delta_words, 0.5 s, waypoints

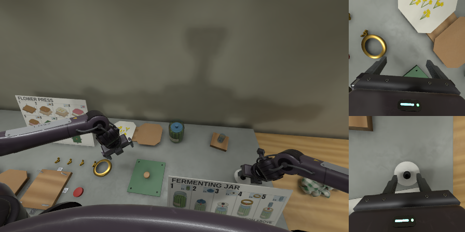R 368 706 183, 3 99 14, 97 0 -23, 52. L -284 651 292, -9 99 13, 82 0 57, 110. Base. Head 6 50. Camera 1595, 0 77 64, 100 0 0

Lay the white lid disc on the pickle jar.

R right 0 L left 120 down 43 near 56 tipnear 5 ccw 34 tipright 7 E500499
